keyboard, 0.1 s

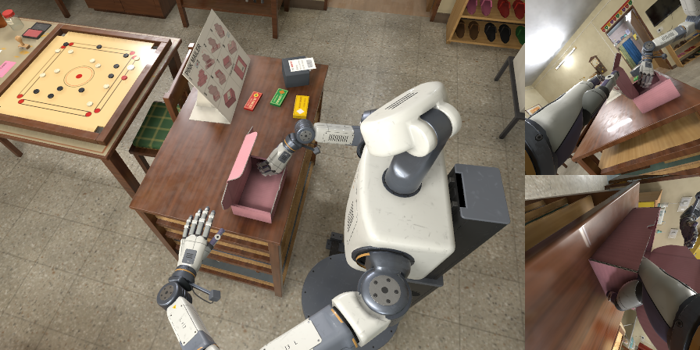R -61 1124 754, -65 69 32, -30 15 -94, 4, tips 11 37 123, 19 57 123, 4 57 122, -12 55 120, -27 59 109. L -234 1009 410, 14 76 63, -16 65 -75, 31, tips 66 -97 78, 26 -139 101, 4 -147 109, -17 -137 106, -38 -117 91. Base. Camera 1965, -5 84 54, 100 7 0

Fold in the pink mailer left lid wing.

R> x4 L> x5 thumb 1 3 4 index 0 4 4 middle 0 13 7 ring 0 5 4 little 0 1 1
